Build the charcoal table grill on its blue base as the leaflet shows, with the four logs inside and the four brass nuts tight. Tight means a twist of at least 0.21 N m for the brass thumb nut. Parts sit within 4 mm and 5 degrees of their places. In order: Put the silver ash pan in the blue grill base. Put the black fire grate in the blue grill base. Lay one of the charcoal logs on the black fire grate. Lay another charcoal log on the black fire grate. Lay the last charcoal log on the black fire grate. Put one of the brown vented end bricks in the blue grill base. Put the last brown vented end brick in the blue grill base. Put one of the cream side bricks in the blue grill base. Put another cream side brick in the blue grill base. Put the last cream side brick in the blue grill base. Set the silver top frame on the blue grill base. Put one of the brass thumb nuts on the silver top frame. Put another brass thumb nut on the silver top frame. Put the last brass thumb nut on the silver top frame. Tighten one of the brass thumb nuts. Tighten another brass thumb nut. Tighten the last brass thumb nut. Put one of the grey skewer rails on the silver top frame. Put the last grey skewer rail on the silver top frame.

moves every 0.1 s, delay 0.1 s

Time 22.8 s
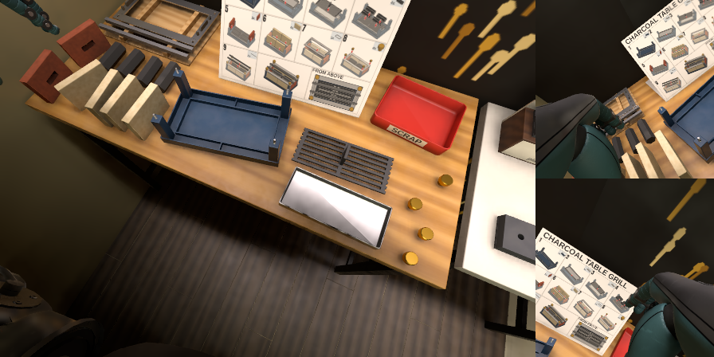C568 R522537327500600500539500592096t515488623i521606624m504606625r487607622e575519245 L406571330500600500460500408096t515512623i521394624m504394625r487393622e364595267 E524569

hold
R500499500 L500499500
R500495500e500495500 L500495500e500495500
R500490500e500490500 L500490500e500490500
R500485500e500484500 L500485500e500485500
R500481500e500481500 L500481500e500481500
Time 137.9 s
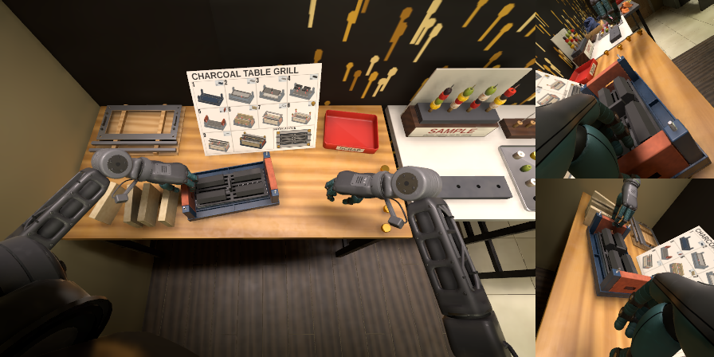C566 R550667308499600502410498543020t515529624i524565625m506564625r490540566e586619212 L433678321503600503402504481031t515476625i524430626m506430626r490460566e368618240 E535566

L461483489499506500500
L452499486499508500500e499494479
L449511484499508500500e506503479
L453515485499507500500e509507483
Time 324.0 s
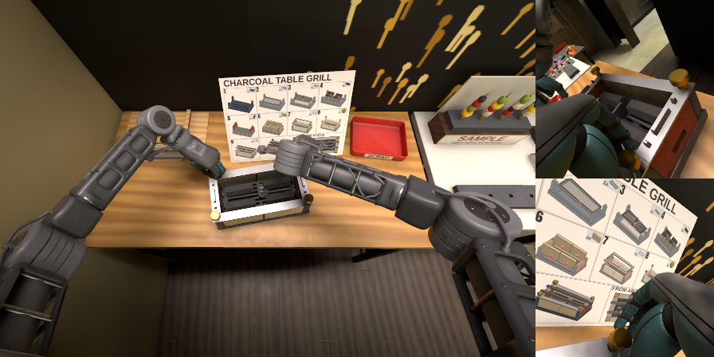C566 R524675343502600501550498586017t511530624i524563625m506562624r489543556e586605272 L458675330503600499406503535019t517471624i524437625m507437625r490457556e402614262 E501566

R498500501501511500500 L500500500500516500500t498467486
R499500501500511500500 L500500500500516500500
R498500501500510501500 L500500500500517500500
R498500501500510501500 L500500500499517501500t495467486m499515493
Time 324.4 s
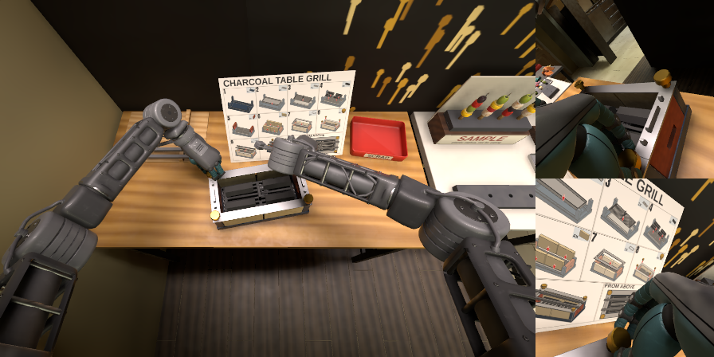C566 R525675343503600501563497578017t510530624i524563625m506561624r489543556e581607273 L458675331503600499418503557019t519471624i523436625m507437625r490457556e409611268 E501566

R498500501500510500500 L500500500499516501500
R498500501500511500500 L500500500500516500500
R498500501500510500500 L499500500500515500500
R497500502500508501500i497481493 L499500500500512500500t492467486
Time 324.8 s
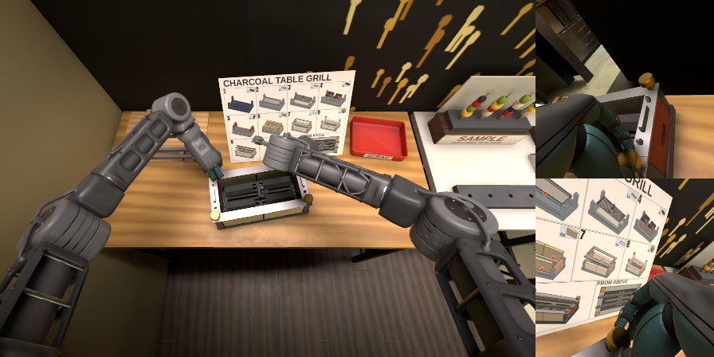C566 R525675343503600501571497570016t510531623i524563625m506560624r489543556e579608273 L458675331502600498431502572019t520471624i523436625m506438625r490457556e414609271 E501566

L499500499500508500500
hold
R497500502501501500500 Lt490467486m499512494
hold
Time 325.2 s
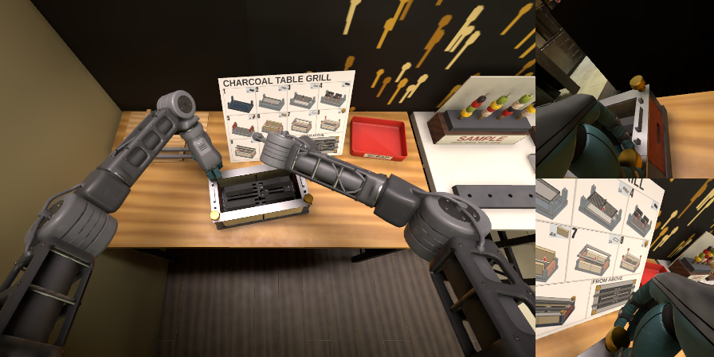C566 R525675343502600501576498566015t510531623i524563625m506560624r489543556e577608273 L458675331502600498439502579019t520471624i523436625m506439625r490457556e416608273 E501566

Rt520533485i496480492
R497500503t514526490i497485494m499492496
Rt506509498i499495499m500497499 L500500500500505500500t490467486m501513494
Rt501499500i500501500m500501500 L500500500500510500500
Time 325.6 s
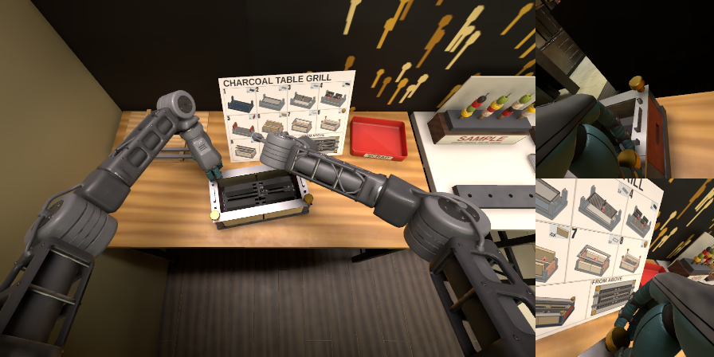C566 R525675343503600501576497565015t509531623i524563625m505560624r489543556e577608273 L458675331502600498439502579019t519471624i523436625m505438625r490457556e416608273 E501566

Rt502497500i500503500m501503500 L500500500500513500500
Rt502496500i500506500m500505500 L500500500500514500500t488467486i498517494
Rt506491500i500510500m501511500r500498504 L499500500500514500500
Rt507491501i500506501m501512501r500499505 L499500499499512500500
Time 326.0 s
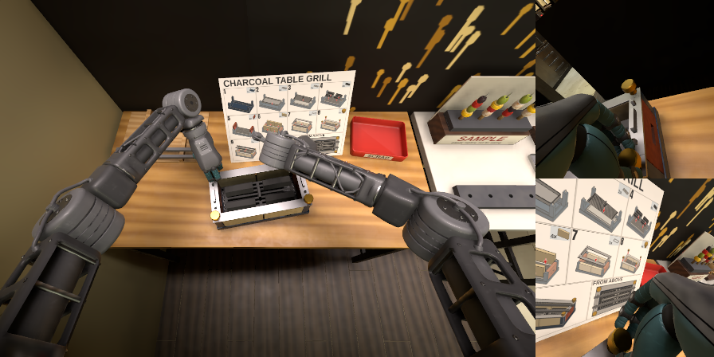C566 R524675343503600501576497565023t509527623i524566625m506563624r489543556e576608273 L458675331501600498452502588018t519470624i524436625m505438625r490457556e421607275 E501566

Rt505496501m501507501r500500506
Rm500501501r501499506 L499501499500503500500
Rt500502500 L499501499500502500500
Rr500499503
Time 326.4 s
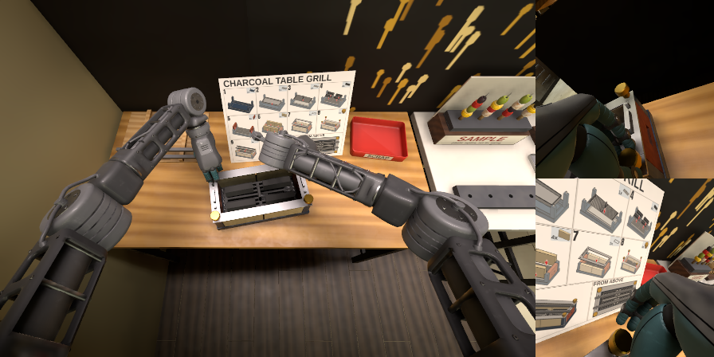C566 R524675343503600501576497565038t515520624i524573626m507573625r490542563e576608273 L458675331501600498461503592018t519470625i524436625m505438625r490457556e424605276 E501566

Rt500501500
Rr500500501
hold
R500501499
hold
R499501499
hold
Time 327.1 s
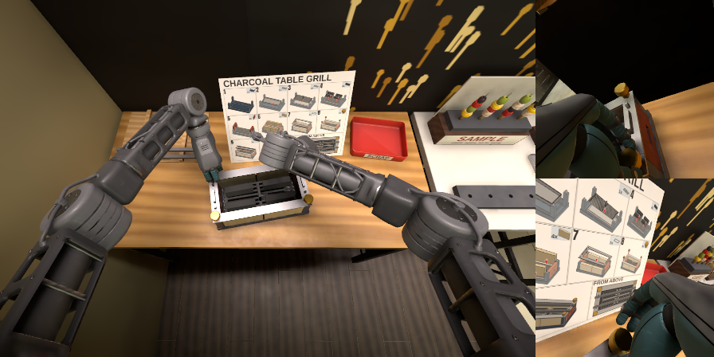C566 R524675343503600501576497565036t515521624i524573626m506572625r490541566e576608273 L458675331501600498461503592018t519470625i524436625m505438625r490457556e424605276 E501566

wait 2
Lt495484494i499509497m501507497
Lt499500500i500501500m500501500
L499501499500500500500t500502500i500498500m500498500
L498501499500499500500t499504500i500496500m500495500
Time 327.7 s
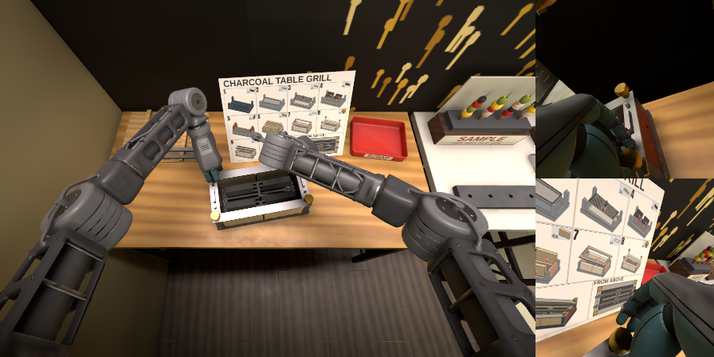C566 R524675343503600501576497565036t515521624i524573626m506572625r490541566e576608273 L458675331501600498461503592022t520472625i524434626m505437625r490457556e424605276 E501566

L499501499500494500500t497508500i500491500m500490500r500501502
L500500500500486500500t496507500i500494500m501491500r500502506
L500500500500471500500t497504500i499498500m501495500r500503507e471509487
L499500500500458500500t498500500m501499500r500502506
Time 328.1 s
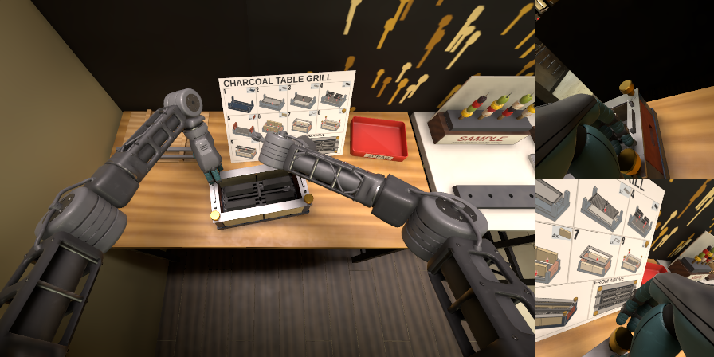C566 R524675343503600501576497565036t515521624i524573626m506572625r490541566e576608273 L458675331501600498442502581037t516480625i524427626m506427625r490459561e418608273 E501566

L499500499500451500500r500500504
L500500500500449499500r500500503
L500500500501448499500
L499499500501449499500e459510460
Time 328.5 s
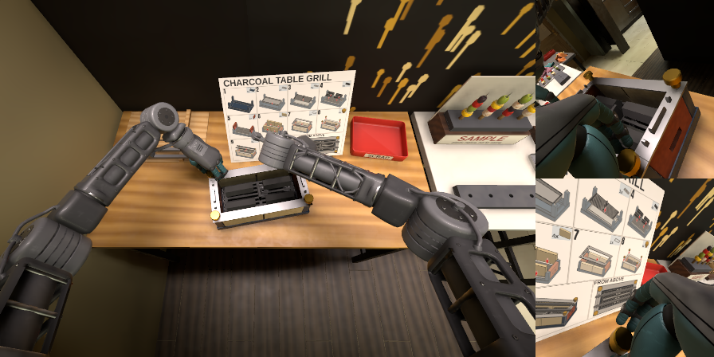C566 R524675343502600501576497565036t515521624i524573626m506572625r490541566e576608273 L458675331502600499405502532036t516479625i523428626m506428625r490460565e404613263 E501566

L500499499500450499500
L500499500500451499500
L501500499501456499500
L501499499501463499500
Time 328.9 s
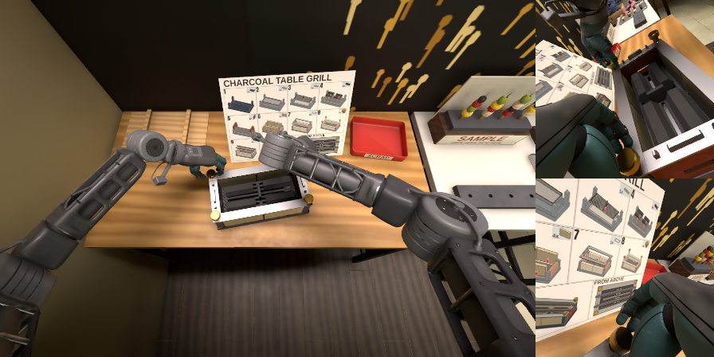C566 R524675343502600501576497565036t515521624i524573626m506572625r490541566e576608273 L458675330502600501411502455036t516479625i523428626m506428625r490460566e387617246 E501566

L502499500501477499500
hold
hold
L499500500500500500500
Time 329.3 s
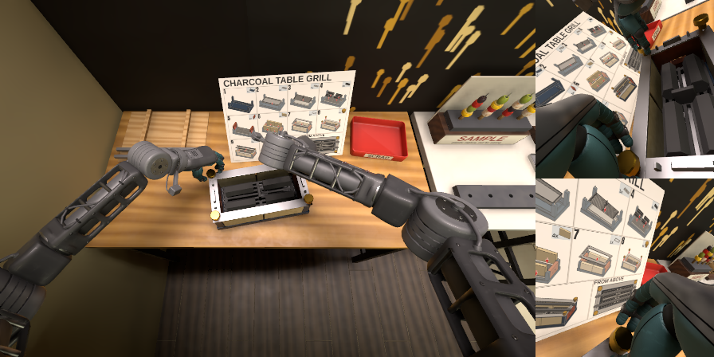C566 R524675343502600501576497565036t515521624i524573626m506572625r490541566e576608273 L458675330503600502422503438036t516479625i523428626m506428625r490460566e386618243 E501566

hold
L500500500t499494500i500506500m500505500
L500500500
L499500500t500494500i500506500m500505500
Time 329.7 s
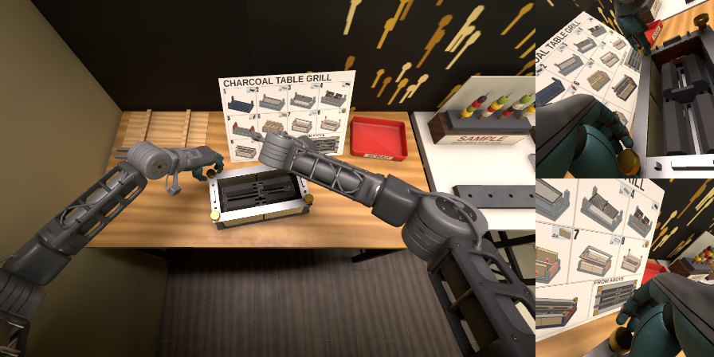C566 R524675343503600501576497565036t515521624i524573626m506572625r490541566e576608273 L458675330503600502422503438028t515475625i523433626m506431625r490460566e386618243 E501566

Lt500494500i500506500m500505500
Lt500500499i500506500m500505500
Li500501499m500503499
Lt501486496i499507497m500505497r500500499
L500501500500502501500t503473492i498512496m500510496r500500497
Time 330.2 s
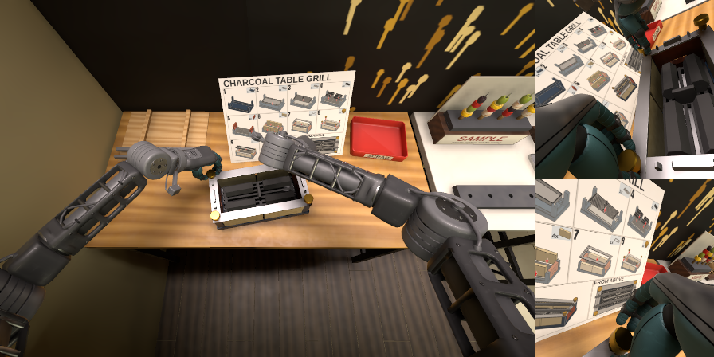C566 R524675343503600501576497565036t515521624i524573626m506572625r490541566e576608273 L458675330503600502422504438024t515474624i524436626m506435626r490460566e385618243 E501566

L500500500500505501500t504464486i497518494m499515494
L500500500500508500500t504466486m499515494r500500497
L500500500500510499500i498519493r500500497
L500500500500511500500t503467486r500500497
